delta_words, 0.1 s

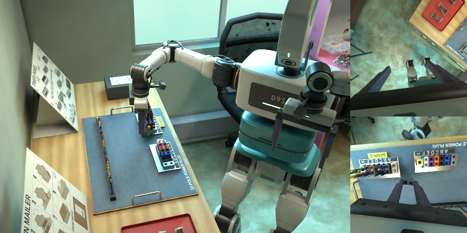R -118 940 1235, 0 100 0, 5 0 -100, 37. L 371 721 830, 0 100 0, -86 0 51, 128. Base. Camera 1035, 1 58 81, 100 -2 0

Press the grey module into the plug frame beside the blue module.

R right 18 up 6 near 25 ccw 22 close 37 L right 0 B500500500
